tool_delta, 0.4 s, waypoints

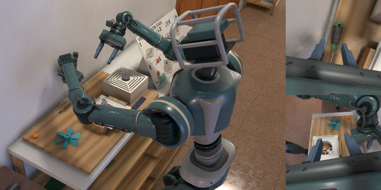R -121 917 1358, -41 58 -70, -90 -14 41, 55. L -268 1102 1403, 2 91 41, 89 17 -42, 42. Base. Camera 1220, 4 63 77, 100 -6 0

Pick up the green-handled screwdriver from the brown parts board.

R500500500500500500500 L480508538500500499500 B500500500
